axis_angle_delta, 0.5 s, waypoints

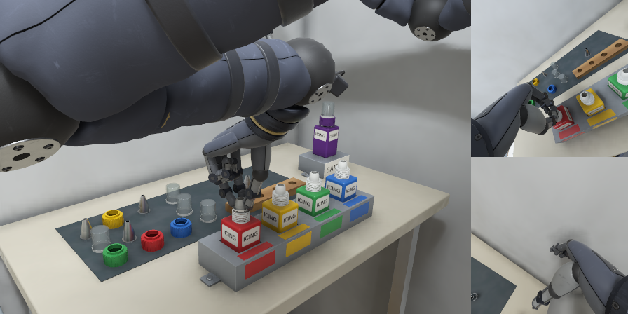R 681 -190 314, 0 0 -100, 100 0 0, 96, tips 15 -12 123, 21 106 124, 4 106 125, -13 107 122, -28 104 102. L 397 120 115, 0 0 -100, -100 0 0, 7, tips 15 -35 124, 24 -55 125, 6 -58 125, -10 -43 56, -22 -41 51. Camera 21 504 374, 67 -66 -34, -70 -72 0

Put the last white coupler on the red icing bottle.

right position: 0.0 0.0 0.0
left position: 0.0 0.0 -0.3; gripper: 0.5; thumb: 0.0 0.0 0.0; index: 0.0 0.0 0.0; middle: 0.0 0.0 0.0; ring: 0.0 0.0 0.0; little: 0.1 0.1 0.1
